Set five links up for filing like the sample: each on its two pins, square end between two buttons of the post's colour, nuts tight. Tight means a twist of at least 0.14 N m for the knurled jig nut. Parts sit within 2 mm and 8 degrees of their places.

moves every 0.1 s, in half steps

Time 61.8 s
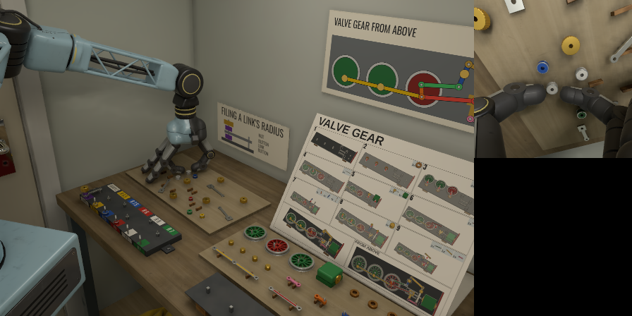C527 R467652530500600500405500469017t500479658i530618663m500519660r470623659e383545461

Rt500504500i500507494m500497500r500502498
Rt500505500m500495500
Rt500505500m500495500
Rt500504500m500495500
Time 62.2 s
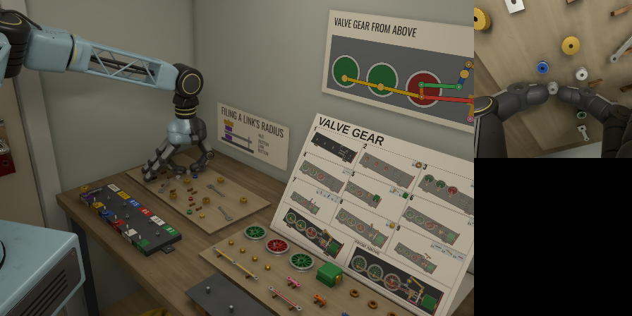C527 R468652530500600500405500469008t500483658i530624658m500515660r470622660e383545461

Rt500503500i500501499m500495500
Rt500500499m500498499
Rt500501498i500497503m500496497r500499501
Ri500494505r500496503
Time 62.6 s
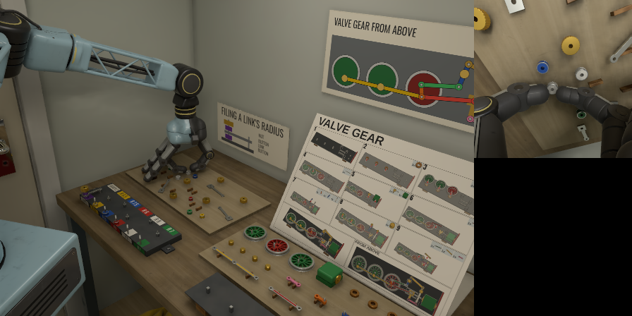C527 R467652530500600500405500469007t500483658i530623659m500514660r470621660e383545461

R498492492t500503498i500493505m500495498r500495504
R494474478i500494504r500495504
R483452453500502500500i500493505m500496499r500494504
R472438424i500492505m500496498
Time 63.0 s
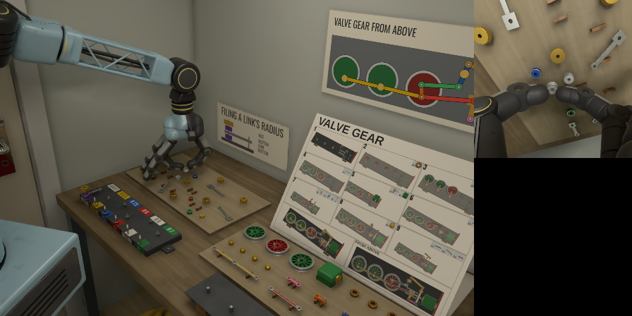C527 R465645523500600500405500470007t500483658i530613666m500513660r470613666e379540459

R464442398500504500500i500492505r500496502e428436461
R461458385i500494504r500495503e424444456
R459476379497504501500r500494504e427454455
R457488378497504501500
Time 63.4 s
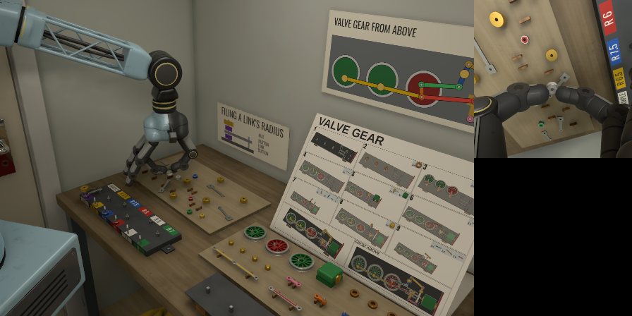C527 R457637499500600501404500473007t500483658i530606671m500513660r470607670e363527449

R459496379497504501500
R459500379497504501500e443468455
R459502379497504501500e443474455
R459500379498504499500e446472453
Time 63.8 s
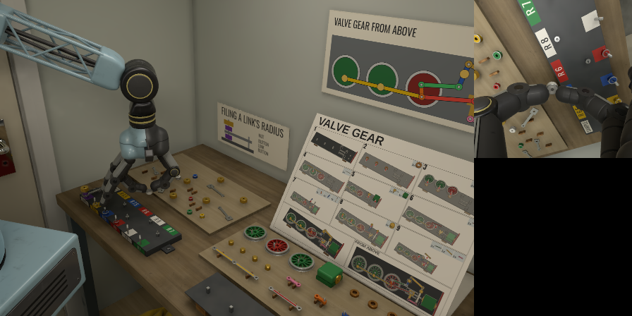C527 R449637476500600501403500475007t500483658i530606671m500513660r470605671e351519440

R461500385497504501500e452474456
R465504397497504501500
R474510420
R482518448
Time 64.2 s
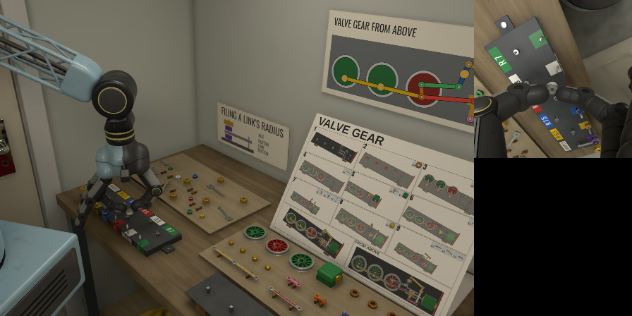C527 R442639453500600501403500477007t500483658i530606671m500513660r470605671e343514431

R490518473497502501500
R496514491
R501508498
hold
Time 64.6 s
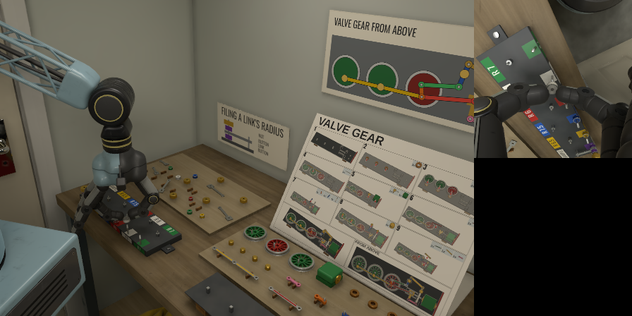C527 R441641451500600500402500478007t500483658i530606671m500513660r470605671e342515431

hold
hold
R500502500
R499508502
R499510502
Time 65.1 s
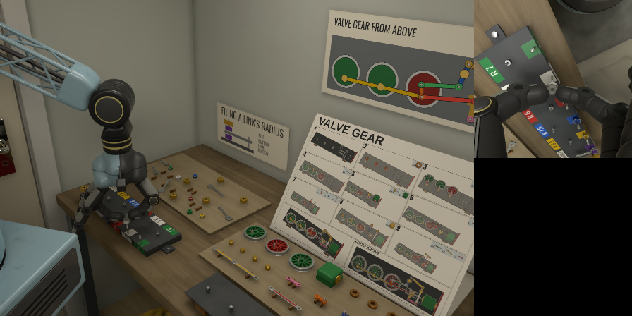C527 R440642452500600500402500478007t500483658i530606671m500513660r470605671e342516432

R500510500
R501510498
R501510498
R500510500
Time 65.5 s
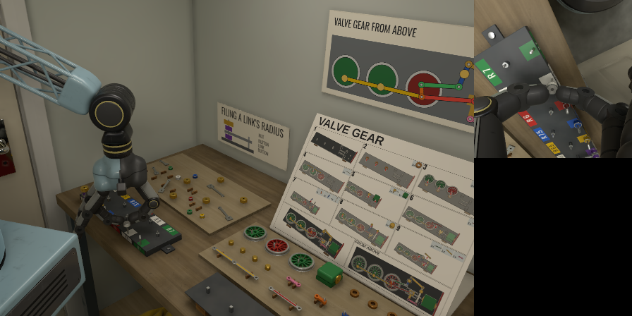C527 R440644451500600500402500478007t500483658i530606671m500513660r470605671e342517432

R500510500e498512503
R500510500e498514503
R500510500
R500510500
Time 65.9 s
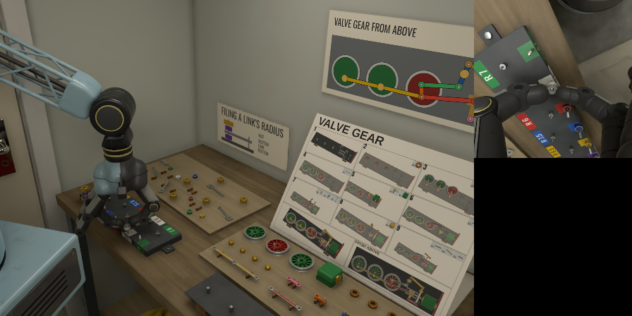C527 R440647452500600500402500478007t500483658i530606671m500513660r470605671e342519433

R500510500
R500510500
R500510500
R500510500
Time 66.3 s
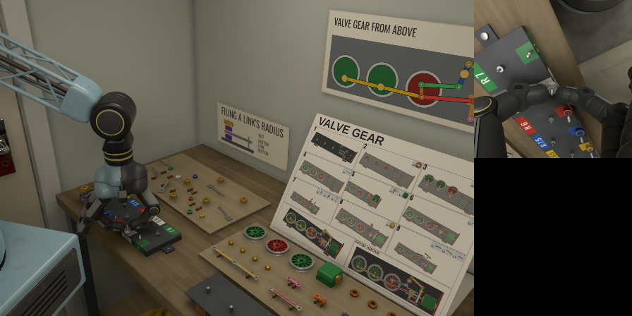C527 R440649452500600500402500478007t500483658i530606671m500513660r470605671e343521434

R500510500
R500508500
hold
hold
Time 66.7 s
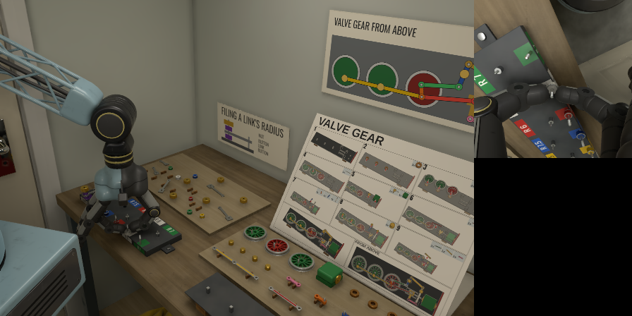C527 R440650452500600500402500478007t500483658i530606671m500513660r470605671e343522435

Rt500502499
Rt500501500m500499500
Rt500499500m500501500
hold
Rt500498500m500502500
Rt500497500i500508495m500504500r500508495
Ri500513491m500504500r500513491
Ri500514490r500514490
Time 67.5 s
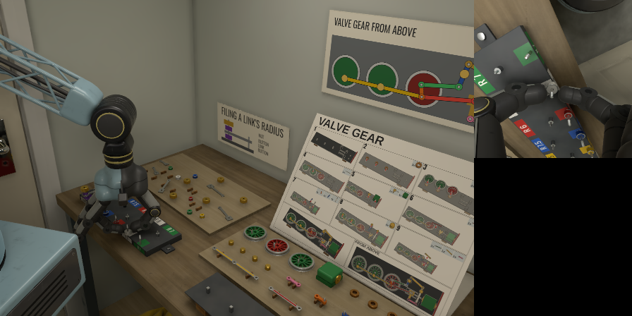C527 R440650452500600500402500478014t500480658i530615665m500517660r470614665e343522435

Ri500511492r500511491
Ri500507494r500507494
R502498501r500504496
R504484514i500503497r500503498
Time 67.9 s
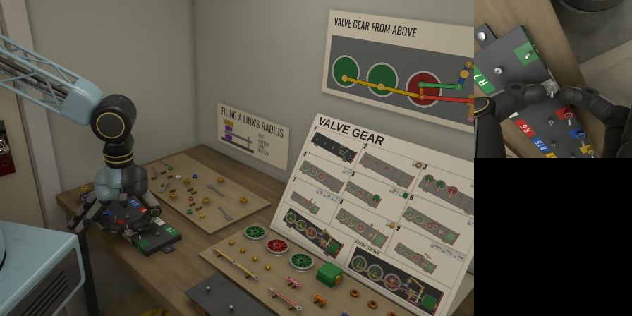C527 R441650452500600500402500478015t500479658i530621660m500518660r470623658e343522435

R506470534i500504496
R509460568e506488501
R515460597i500505496e515498511
R518472617i500503497e524510523
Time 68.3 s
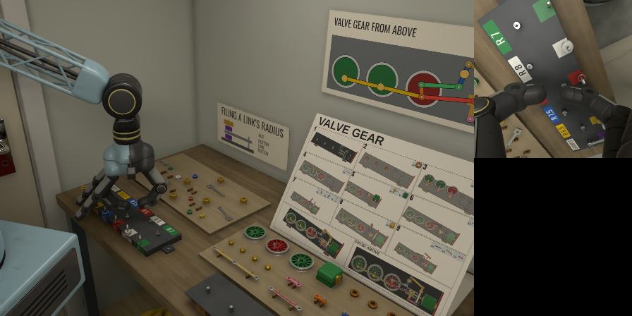C527 R443642468500600500402500478015t500479658i530623658m500518660r470625657e345519435

R521486628i500503497e532522532
R520496629i500501499e538530538
R519500631e546532540
R520500629e546538540
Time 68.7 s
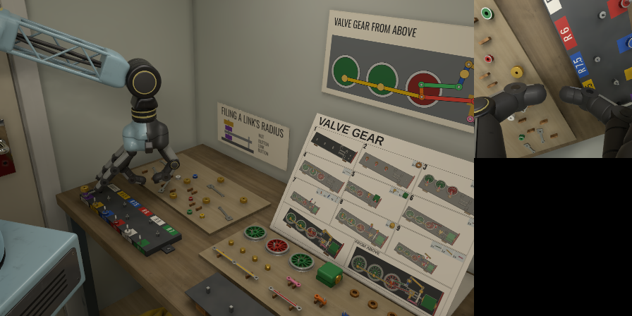C527 R447641496500600499402500478015t500479658i530625657m500518660r470625657e353525443

R521500630
R520502629503500499500
R518502628
R516506616
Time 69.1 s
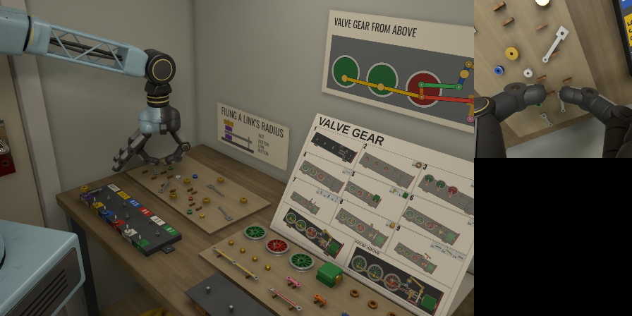C527 R451641524500600499402500478015t500479658i530625657m500518660r470625657e365534452

R516512600
R511524569
R505530542
R502526520
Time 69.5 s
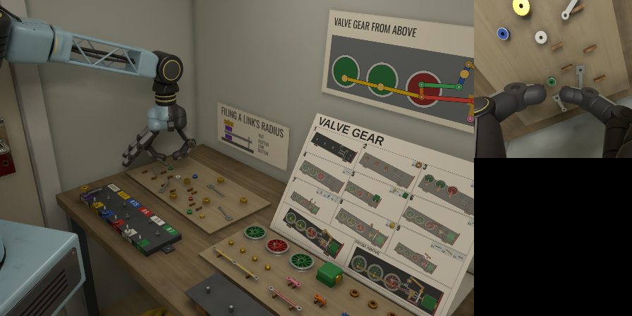C527 R453646537500600499402500478015t500479658i530625657m500518660r470625657e376542458

R501516505
R501508498
hold
hold
hold
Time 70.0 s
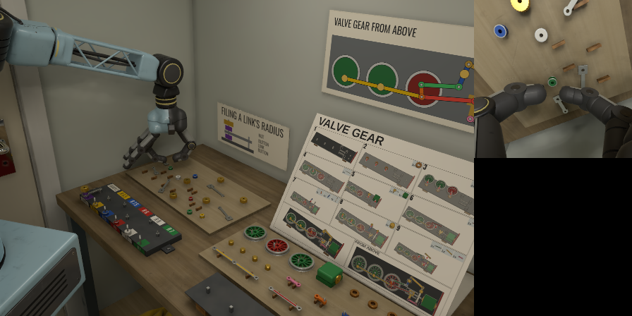C527 R453647537500600500402500478015t500479658i530625657m500518660r470625657e376543458

R501508498
R501516498
R500522500
R500520500
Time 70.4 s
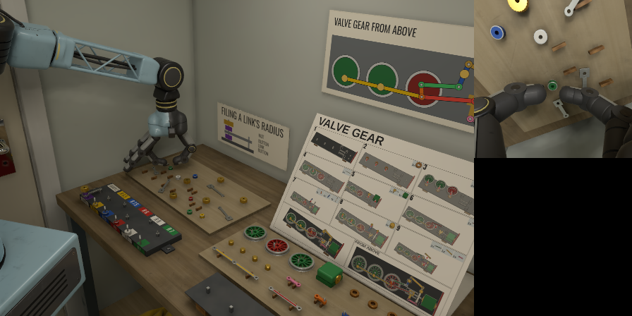C527 R453650537500600500402500478015t500479658i530625657m500518660r470625657e376544458

R500514500
R500508500
R500504500
hold
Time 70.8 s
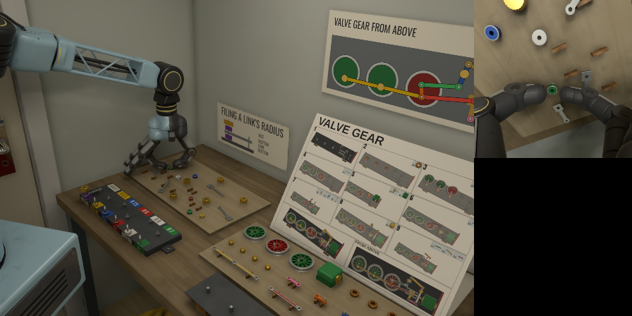C527 R453652537500600500402500478015t500479658i530625657m500518660r470625657e376546459

hold
Rt500502500m500498500
Rt500505500m500495500
Rm500495500
Rt500504500m500495500
Rt500504500m500495500
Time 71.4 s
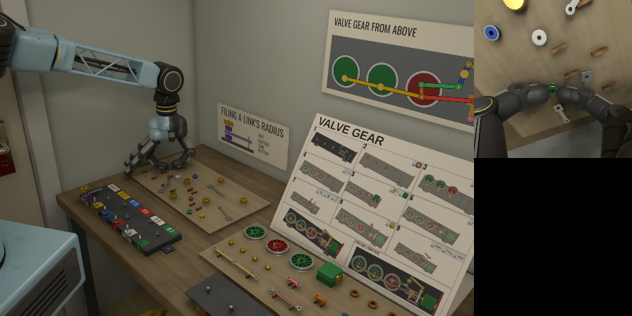C527 R453652537500600500402500478007t500483658i530625657m500514660r470625657e376546459

Rt500500499i500499501m500498498r500499501
R499498497t500501498i500494505m500496497r500496504
R499484486i500493506r500493506
R500464468t500503499i500493506m500496499r500493506e475476488
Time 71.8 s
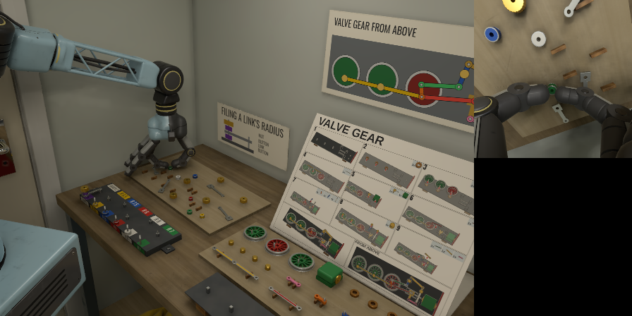C527 R453651536500600500402500478006t500483658i530620661m500512659r470621660e375544458

R499444434i500492506r500494505
R497438406i500492506r500495504
R496448387
R497464378i500495503
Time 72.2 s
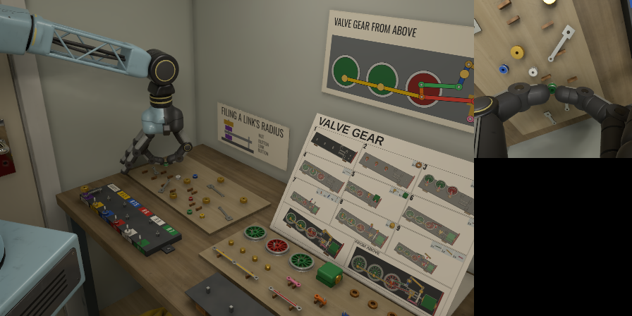C527 R452640518500600501402500478005t500484658i530612667m500512660r470615665e365532452

R496482375e452454463
R495494372i500497502e453468466
R495500372i500496502
R497500373
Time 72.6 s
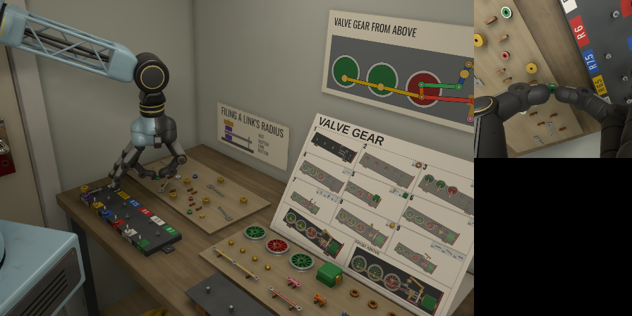C527 R452637491500600502402500478005t500484658i530608670m500512660r470614666e356523444

R497500373
R495500372e477472473
R495500372e477480475
R497500378e484480479
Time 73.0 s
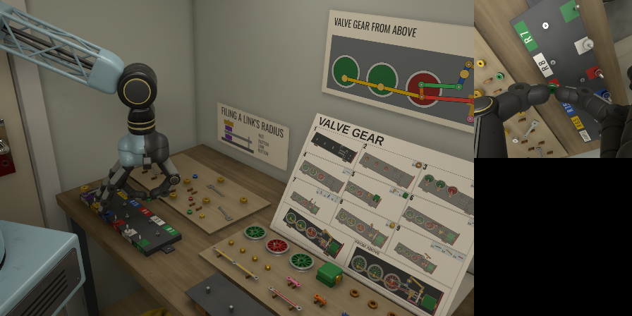C527 R451637464500600501402500478005t500484658i530605671m500512660r470614666e351516438

R498502388e490482485
R498506404e498490492
R498514432e498500499
R498520460
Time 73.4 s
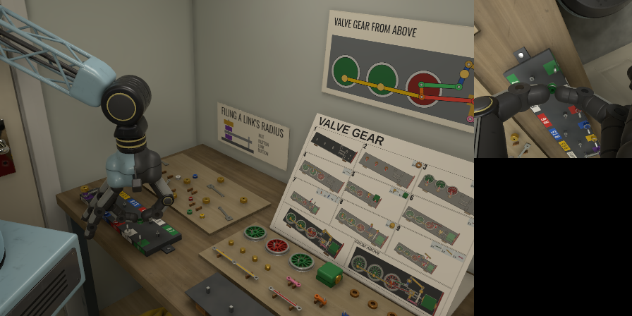C527 R450639444500600501402500478005t500484658i530605671m500512660r470614666e349513436

R501518482
R501512494
hold
hold
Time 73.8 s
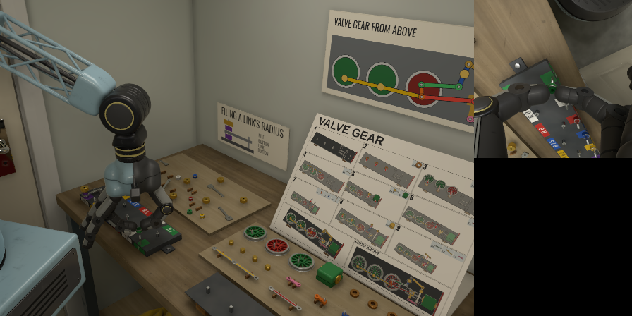C527 R450641441500600500402500478005t500484658i530605671m500512660r470614666e350515437

hold
R500502500
R499506502
R499510502
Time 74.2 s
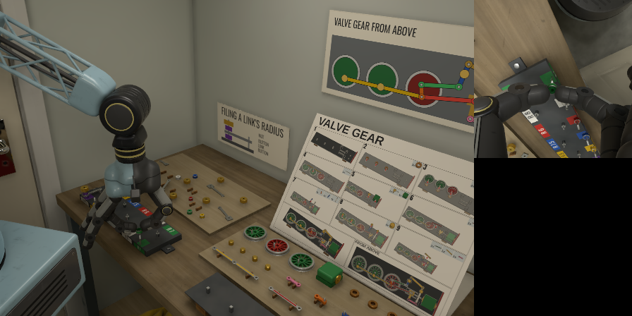C527 R450642441500600500402500478005t500484658i530605671m500512660r470614666e350515437

R500510500
R501510498
R501510498
R500510500
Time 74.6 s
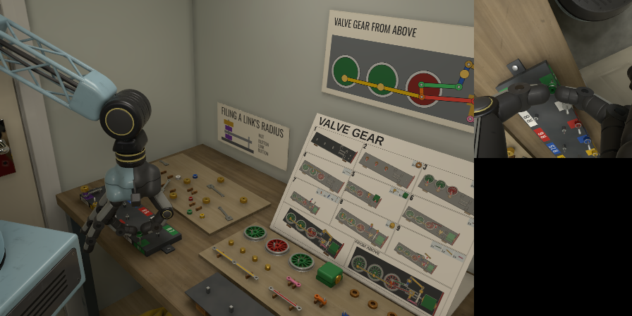C527 R450645441500600500402500478005t500484658i530605671m500512660r470614666e350516438

R500510500
R500510500
R500510500
R500510500
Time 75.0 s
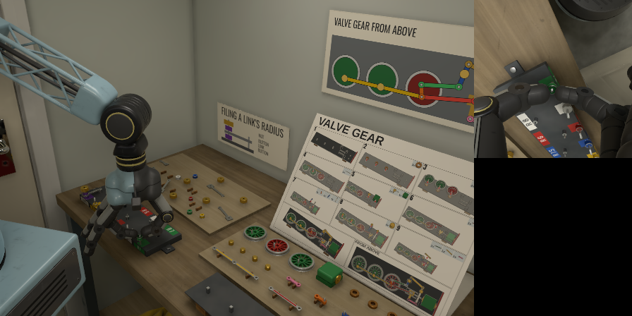C527 R450647441500600500402500478005t500484658i530605671m500512660r470614666e351518439

R500508500
R500508500
R500510500
R500512500e501514505
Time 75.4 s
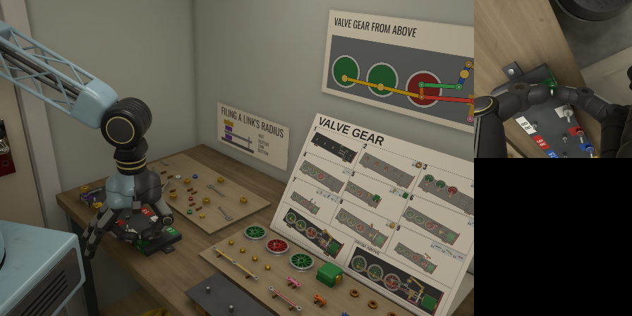C527 R450649442500600500402500478005t500484658i530605671m500512660r470614666e351519440

R501510498e501514505
R501508498e500510504
hold
hold
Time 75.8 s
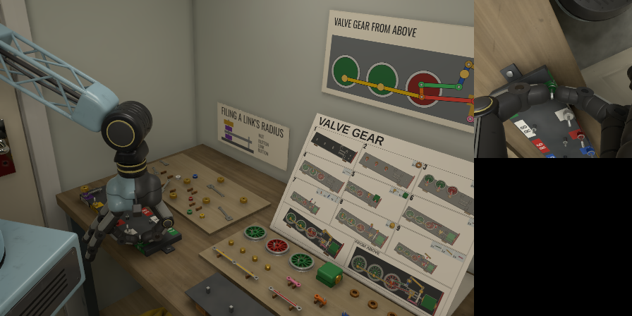C527 R450650441500600500402500478005t500484658i530605671m500512660r470614666e351521440

hold
Rt500501499m500498499
Rt500500499m500499500
Rt500499500m500501500
Rt500499500
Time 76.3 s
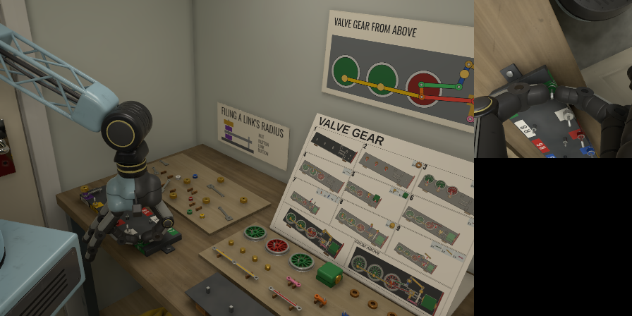C527 R450650441500600500402500478006t500483658i530605671m500513660r470614666e351521440

Rt500498500m500502500
Rt500497500i500509495m500504500r500505496
Rt500498500i500513491m500504500r500507494
Ri500514490r500507494
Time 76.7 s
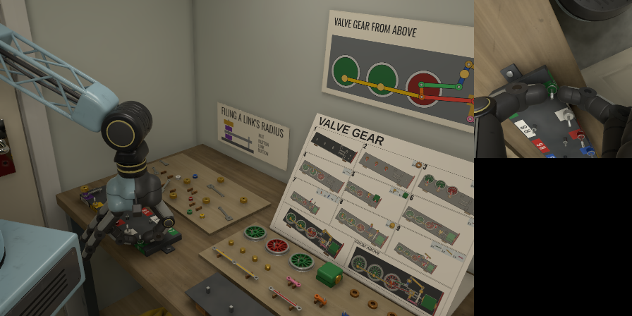C527 R450650441500600500402500478012t500481658i530614665m500516660r470619662e351521440

Ri500511491r500506495
Ri500508494r500504496
Rr500503497
hold
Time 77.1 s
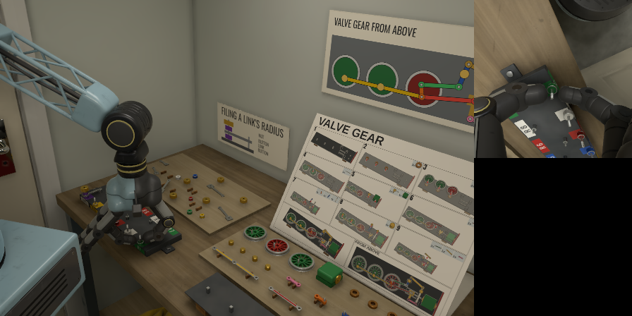C527 R450650441500600500402500478013t500481658i530625657m500517660r470621660e351521440

R500490500r500505496
R500476500
R505462503500508500500r500504496
R514456508500524500500i500500499r500501499
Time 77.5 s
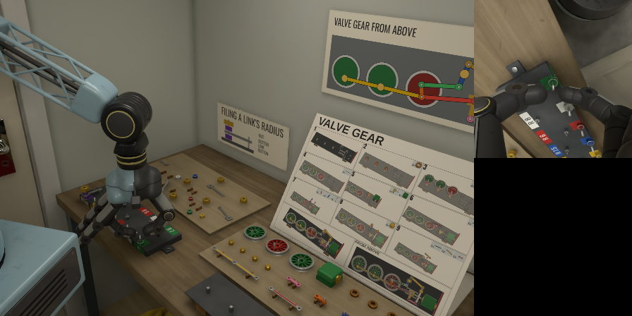C527 R451644442500600500402500483013t500481658i530624657m500517660r470625657e351517439

R525460517500542500500e512482500
R536476526500562500500i500501499e520502514
R542490531500574500500i500503497e528514523
R546496532500578500500i500503497e535518527
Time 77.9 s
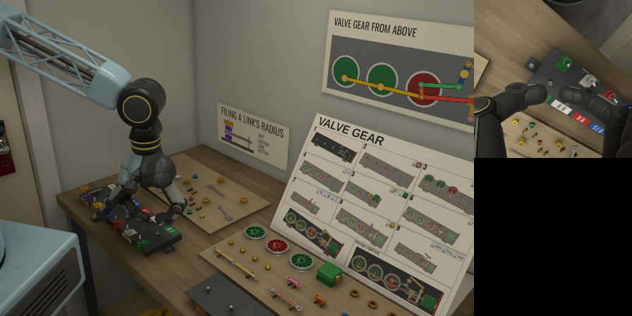C527 R458640448500600500404500529013t500481658i530621660m500517660r470625656e355516441

R546498532500578500500i500505496e535520527
R545500531500578500500e535522527
R545502531500578500500e535524527
R545500531500580500500e533522526
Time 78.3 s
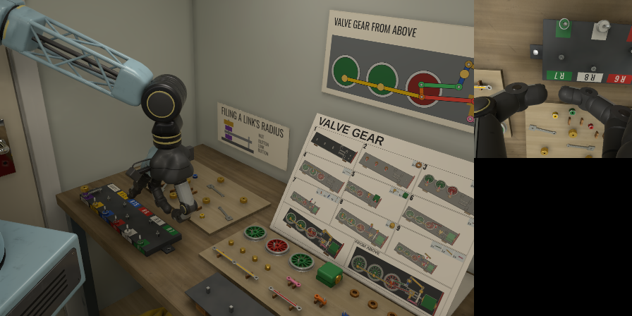C527 R467640453500600500431500572013t500481658i530623658m500517660r470625657e362521447

R545500531500580500500i500502498e534522525
R545500531500578500500e535522523
R545500531500578500500e534524522
R545498531501578498500
